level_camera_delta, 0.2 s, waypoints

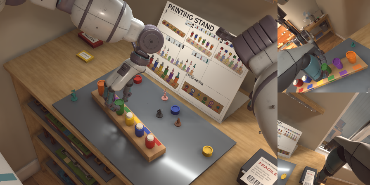R 325 595 623, 9 99 9, 82 -12 56, 119, tips 21 -14 152, 30 130 154, 6 130 155. L -64 899 879, 0 100 0, 76 0 65, 27, tips 22 -34 153, 35 -83 154, 7 -80 154. Camera 997, 0 70 72, 100 0 0

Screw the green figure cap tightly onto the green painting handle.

R500501500500500500500t500500500i500500500m500500500 L499489497500500500507t500505500i500495500m501494500
